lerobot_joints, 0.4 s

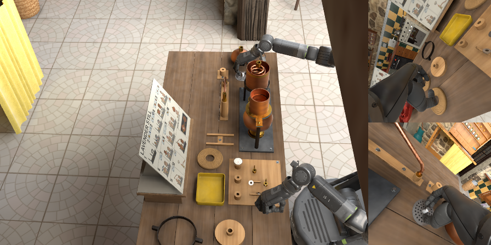R joints 12 53 12 70 59 -57 -16, 457 -629 28, 4 -1 -100, 98 -17 4, 24, tips 15 25 125, 24 62 125, 6 66 125, -10 41 66, -21 39 59. L joints 56 52 -53 112 34 -84 32, 518 287 146, 6 34 -94, -99 17 0, 14, tips 17 -27 106, 18 -68 108, 6 -44 74, -10 -40 66, -22 -39 60. Torso joints 276. Base. Camera 830 1100 1636, -1 -66 -75, -99 8 -5
{"right_j1.pos": 11.6, "right_j2.pos": 53.4, "right_j3.pos": 12.3, "right_j4.pos": 69.5, "right_j5.pos": 58.6, "right_j6.pos": -57.0, "right_j7.pos": -16.4, "right_grip.pos": 25, "right_thumb_x.pos": 15.0, "right_thumb_y.pos": 25.2, "right_thumb_z.pos": 124.5, "right_index_x.pos": 24.0, "right_index_y.pos": 62.1, "right_index_z.pos": 125.3, "right_middle_x.pos": 6.2, "right_middle_y.pos": 65.6, "right_middle_z.pos": 125.4, "right_ring_x.pos": -9.7, "right_ring_y.pos": 40.6, "right_ring_z.pos": 65.6, "right_little_x.pos": -21.5, "right_little_y.pos": 39.5, "right_little_z.pos": 59.2, "left_j1.pos": 55.8, "left_j2.pos": 51.9, "left_j3.pos": -53.5, "left_j4.pos": 112.0, "left_j5.pos": 34.3, "left_j6.pos": -84.3, "left_j7.pos": 31.6, "left_grip.pos": 14, "left_thumb_x.pos": 17.3, "left_thumb_y.pos": -26.7, "left_thumb_z.pos": 106.4, "left_index_x.pos": 17.5, "left_index_y.pos": -67.6, "left_index_z.pos": 107.6, "left_middle_x.pos": 6.4, "left_middle_y.pos": -43.6, "left_middle_z.pos": 74.1, "left_ring_x.pos": -9.6, "left_ring_y.pos": -40.4, "left_ring_z.pos": 65.9, "left_little_x.pos": -21.6, "left_little_y.pos": -39.5, "left_little_z.pos": 59.6, "t1.pos": 275.6, "forward.pos": 0.0, "left.pos": 0.0, "turn_left.pos": 0.0}

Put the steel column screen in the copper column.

{"right_j1.pos": 11.6, "right_j2.pos": 53.4, "right_j3.pos": 12.3, "right_j4.pos": 69.5, "right_j5.pos": 58.6, "right_j6.pos": -57.0, "right_j7.pos": -16.4, "right_grip.pos": 9, "right_thumb_x.pos": 15.1, "right_thumb_y.pos": 33.1, "right_thumb_z.pos": 124.5, "right_index_x.pos": 24.0, "right_index_y.pos": 53.9, "right_index_z.pos": 125.4, "right_middle_x.pos": 6.2, "right_middle_y.pos": 57.6, "right_middle_z.pos": 125.4, "right_ring_x.pos": -9.7, "right_ring_y.pos": 40.6, "right_ring_z.pos": 65.7, "right_little_x.pos": -21.3, "right_little_y.pos": 39.5, "right_little_z.pos": 59.3, "left_j1.pos": 55.8, "left_j2.pos": 51.9, "left_j3.pos": -53.5, "left_j4.pos": 112.0, "left_j5.pos": 34.3, "left_j6.pos": -84.3, "left_j7.pos": 31.6, "left_grip.pos": 15, "left_thumb_x.pos": 17.2, "left_thumb_y.pos": -26.5, "left_thumb_z.pos": 106.4, "left_index_x.pos": 17.5, "left_index_y.pos": -67.6, "left_index_z.pos": 107.5, "left_middle_x.pos": 6.4, "left_middle_y.pos": -43.6, "left_middle_z.pos": 74.2, "left_ring_x.pos": -9.6, "left_ring_y.pos": -40.5, "left_ring_z.pos": 65.9, "left_little_x.pos": -21.5, "left_little_y.pos": -39.5, "left_little_z.pos": 59.6, "t1.pos": 275.6, "forward.pos": 0.0, "left.pos": 0.0, "turn_left.pos": 0.0}
